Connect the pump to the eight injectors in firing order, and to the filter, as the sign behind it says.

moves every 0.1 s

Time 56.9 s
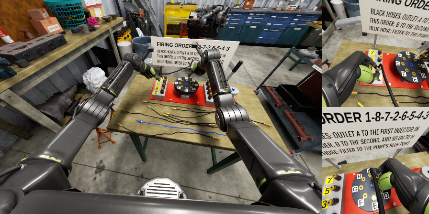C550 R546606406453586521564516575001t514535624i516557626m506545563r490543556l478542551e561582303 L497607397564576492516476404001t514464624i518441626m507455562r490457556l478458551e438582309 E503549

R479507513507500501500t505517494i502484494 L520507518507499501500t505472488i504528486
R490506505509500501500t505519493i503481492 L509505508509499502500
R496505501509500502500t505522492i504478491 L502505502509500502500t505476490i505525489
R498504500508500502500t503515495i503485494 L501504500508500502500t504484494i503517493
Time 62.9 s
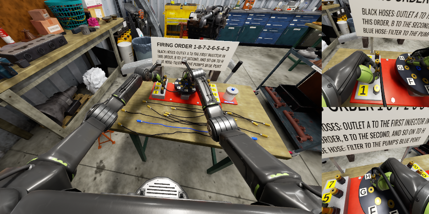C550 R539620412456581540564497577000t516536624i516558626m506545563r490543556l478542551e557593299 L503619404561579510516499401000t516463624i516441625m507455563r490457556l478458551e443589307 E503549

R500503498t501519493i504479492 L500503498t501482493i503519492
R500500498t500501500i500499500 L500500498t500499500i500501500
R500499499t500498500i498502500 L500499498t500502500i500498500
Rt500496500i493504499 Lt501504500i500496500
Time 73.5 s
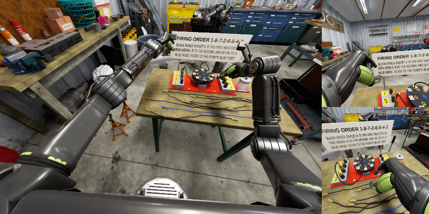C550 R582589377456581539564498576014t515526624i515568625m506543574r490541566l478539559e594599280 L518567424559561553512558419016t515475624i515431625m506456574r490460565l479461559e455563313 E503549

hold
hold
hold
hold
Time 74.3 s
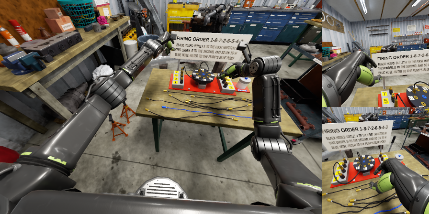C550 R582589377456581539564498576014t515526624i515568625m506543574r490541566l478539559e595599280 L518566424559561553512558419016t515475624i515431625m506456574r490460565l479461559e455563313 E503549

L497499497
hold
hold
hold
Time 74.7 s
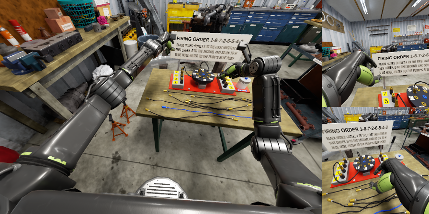C550 R582589377456581539564498576014t515526624i515568625m506543574r490541566l478539559e595599280 L518567424559561553513558419016t515475624i515431625m506456574r490460565l479461559e455563313 E503549

hold
hold
R503506494499498496500 L494508489500500504500t500497500i500502500
R508514489497496491500 L490518481499500509500t500493499i501506499m500500499r500499499l500499499
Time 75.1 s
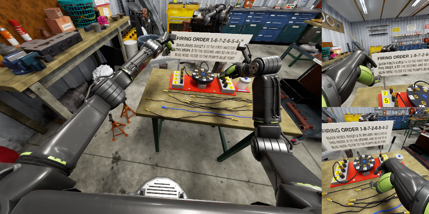C550 R583590376458582538563497577014t515526624i515568625m506543574r490541566l478539559e595600280 L518568423558563553511558419016t515475624i515431625m506456574r490460565l479461559e453565313 E503549

R513520484495494488500 L484526473499500514500t500497499i500503499m499500500r500500501l500499500
R515522482495493486500 L482527468499501517500t500501500i500499500m500500501
R517523482495493484500 L479529465498501518500i499497501m500500501l500500501
R516522482495494483500 L479527465498501519500
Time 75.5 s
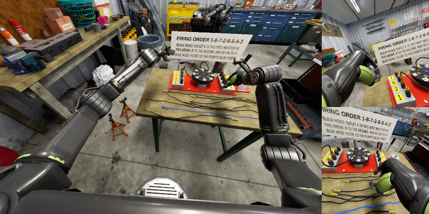C550 R591600369472592528554491583014t515526624i515568625m506543574r490541566l478539559e602601272 L510581410542575551497557418013t515472624i515433625m506456575r491460566l479460559e438576311 E503549

R515521483495494483500 L479526465498500519500e469508493
R515520483494494483500 L479526466498500519500
R514519483494495483500 L478525466497501519500i500501500
R513518484495496484500 L478525466497501519500
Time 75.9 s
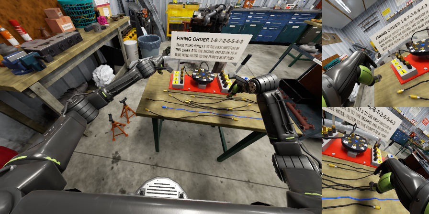C550 R598608363492598520545486588014t515526624i515568625m506543574r490541566l478539559e608601265 L502591398522584550484553417014t515473624i515432626m506456575r491460566l479461560e425580307 E503549

R513518484494496483500 L478525467498500519500
R512517484494497483500 L479525468498500519500
R511517484494498483500 L481525469497500519500
R510516484493499483500 L481526470497500519500e489499496
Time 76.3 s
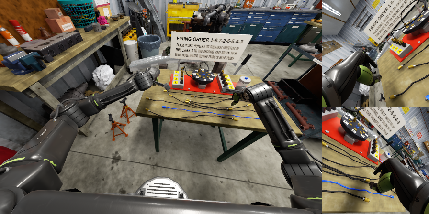C550 R605617355519598511535483592014t515526624i515568625m506543574r490541566l478539559e612601259 L491604382495588547468543415014t515473624i515433626m506457575r491460566l479461560e417582304 E503549

R510516485493499484500 L482526472497500519500
R509515486493500484500 L484526474498500519500
R507515486492501484500 L487527476498500519500
R507515486491501484500 L489529478497500518500
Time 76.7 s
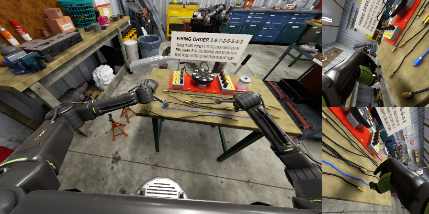C550 R610624348542591500531486594014t515526624i515568625m506543574r490541566l478539559e613601257 L483615371470585544458530414014t515473624i515433626m506457575r491460566l479461560e414583302 E503549

R506515487491501483500 L490529480497500518500
R505514489491502484500 L491528482498500518500
R503512491491502486500 L493525485498500517500e511504502
R502511492492502488500 L494522488498499515500e511503503
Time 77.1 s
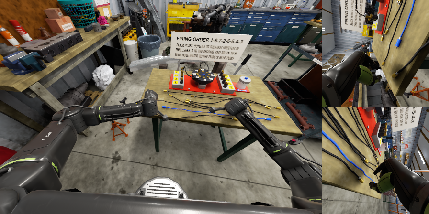C550 R614630344560579489530491595014t515526624i515568625m506543574r490541566l478539559e611602258 L479626363451577542452516414014t515473624i515433626m506457575r491460566l479461560e417587302 E503549

R501510494494501490500 L496516492498499512500
R500508496495501492500 L497513494498500509500
R499505498496501494500 L499509496499500507500
R499505498496501495500 L498508497500500506500
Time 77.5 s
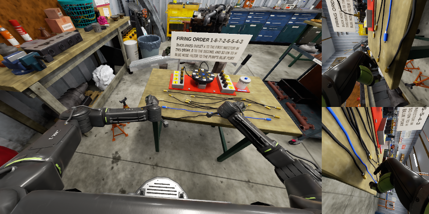C550 R614634341570569481531495595014t515526624i515568625m506543574r490541566l478539559e609603260 L477633360438568540451506413014t515473624i515433626m506457575r491460566l479461560e421588303 E503549

R499504498497500496500 L499506498500500504500
R499503499498500497500 L499504499499500503500
L499501499500500502500
hold
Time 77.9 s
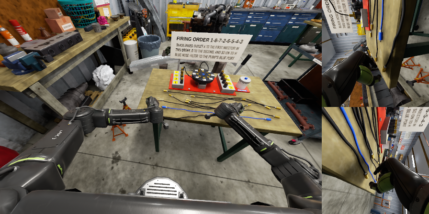C550 R615636341574564478531497595014t515526624i515568625m506543574r490541566l478539559e608604261 L477636360434564539450502413014t515473624i515433626m506457575r491460566l479461560e423589303 E503549

L499499499500500500500
hold
R499499499 L499500500
R499504500 L499504500
R498509500 L498509501
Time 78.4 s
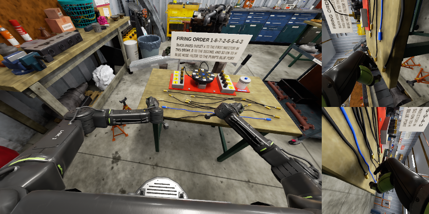C550 R615637341573564478531497595014t515526624i515568625m506543574r490541566l478539559e607604261 L477637360434564539450502413014t515473624i515433626m506457575r491460566l479461560e423589303 E503549

R498511500500499499500 L498511501
R499510500 L499510500500501500500
R499507499 L499508499
R499505499 L499506499
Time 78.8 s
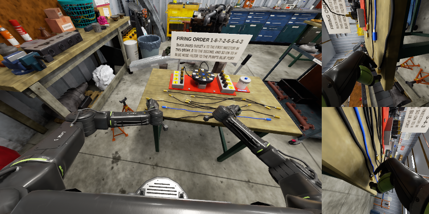C550 R614641341574564479530497595014t515526624i515568625m506543574r490541566l478539559e606606260 L477641361434564540450502414014t515473624i515433626m506457575r491460566l479461560e423591302 E503549

R499504499 L499504499
R499502499 L499503499
R499501499
hold
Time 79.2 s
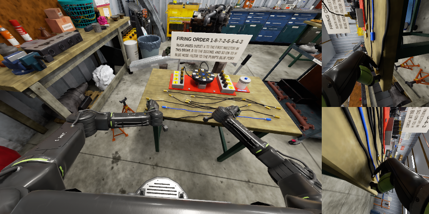C550 R614643342574564479530497595014t514527624i515568625m506543574r490541566l478539559e606606261 L477643361434564540450502414014t514473624i515433626m506457575r491460566l479461560e424592302 E503549

L499501500
Rt502504500i500496500 Lt501496500i500506500
hold
Ri500496500 Lt502495500i501507500
Rt502504500i500495500 Lt502495500i501508499
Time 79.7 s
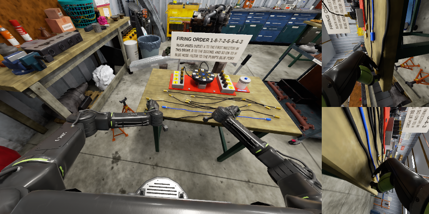C550 R614643342574564479530497595011t513528624i515565625m506543574r490541566l478539559e606606261 L477643361434564540450502414010t513471624i515436626m506457575r491460566l479461560e424592302 E503549

Li501508499
Rt502504500i501495500 Lt501495500i501508499
Rt502504500i501494500 Lt501495500i501507500
Rt502504500i501494500 Lt501499499i500504499
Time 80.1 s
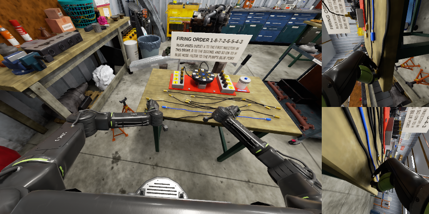C550 R614643342574564479530497595006t514532624i515561626m506543574r490541566l478539559e606606261 L477643361434564540450502414004t514467625i516441627m506457575r491460566l479461560e424592302 E503549

Rt501504500i501493499 Lt501495498i501507497m500500499r500500499l500500499
Rt501504500i501492499 Lt502489496i502512495m500500497r500500497l500500497
Rt501503499i501493498 Lt502487496i503515494l501500497
Rt502508497i502489496m500500498r500500498l501501498 Lm500500497r500500497
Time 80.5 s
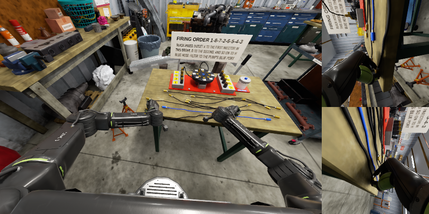C550 R614643342574564479530497595003t514533625i516559627m506543574r490541566l478539559e606606261 L477643361434564540450502414002t514466624i516442626m506456572r491460564l479461557e424592302 E503549

Rt503513495i503485494m500500497r500500497 Lm500500497r500500497l501499498
Rm500500497l501501497 Lm500500497l500500498
Rt502513496m500500497r500500497 Lm500500497r500500497l500500498
Rm500500497r500500497l500500498 Lm500500497r500500497l500500498
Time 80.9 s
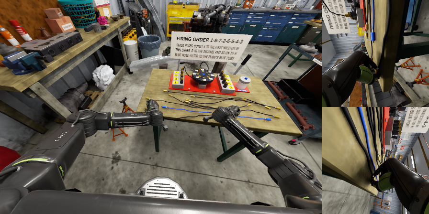C550 R614643342574563479530497595002t515534624i516558626m506544571r490541563l479540557e606606261 L477643361434564540450502414002t514466624i516442626m506456569r491460561l479460555e424592302 E503549

Rm500500497l500500498
Rm500500497r500500497l500500498 Lm500500497r499499497l500499498
hold
Rt502515495i503483493m500500497r500501497l500501498 Lt502485495i503517493m500500497l500499498
R499499499t503524491i505474488m500500497l500501498 L499500498t503476491i504525488m500499498r500498499
